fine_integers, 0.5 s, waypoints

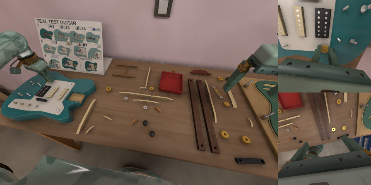R 393 -265 1120, 0 0 -100, 0 -100 0, 110. L 481 587 926, 0 0 -100, 16 99 0, 24. Base. Head 10 52. Camera 142 13 1360, 61 11 -79, 17 -98 0
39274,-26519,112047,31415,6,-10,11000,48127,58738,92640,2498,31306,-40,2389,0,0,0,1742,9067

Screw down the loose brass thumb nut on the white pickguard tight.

39294,-26492,112040,31414,5,-9,11000,48131,58712,92482,-770,31403,-56,3889,4,9,0,1725,9079
